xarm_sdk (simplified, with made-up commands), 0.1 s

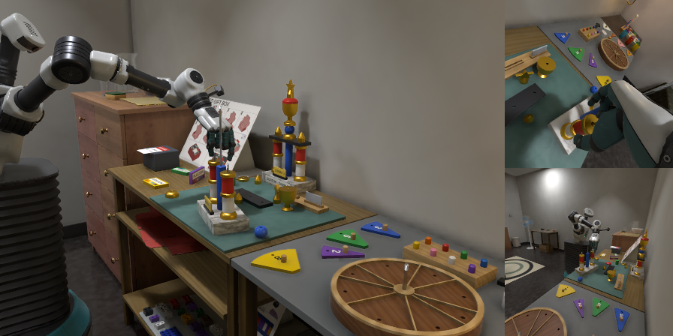R 540 -624 904, 1 0 -100, 22 -98 0, 38, tips 15 10 125, 15 83 126, 6 44 74, -10 40 64, -22 40 57. Base. Camera -127 -1699 1210, 57 78 -27, 81 -59 0
arm.set_servo_cartesian([539.7, -623.7, 904.2, -179.9, -0.6, 12.4])
arm.set_gripper_position(336)
arm.move_thumb(15.5, 10.3, 124.6)
arm.move_index(15.0, 83.0, 125.7)
arm.move_middle(6.3, 43.6, 73.7)
arm.move_ring(-10.0, 40.1, 63.7)
arm.move_little(-21.8, 39.7, 57.3)
base.move(0.0, 0.0, 0.0)

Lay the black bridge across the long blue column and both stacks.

arm.set_servo_cartesian([555.9, -615.5, 895.4, -180.1, 4.3, 21.4])
arm.set_gripper_position(335)
arm.move_thumb(15.4, 10.5, 124.6)
arm.move_index(15.0, 83.9, 125.7)
arm.move_middle(6.4, 43.7, 73.6)
arm.move_ring(-10.0, 40.0, 65.1)
arm.move_little(-21.7, 39.8, 58.2)
base.move(0.1, -0.2, 0.0)
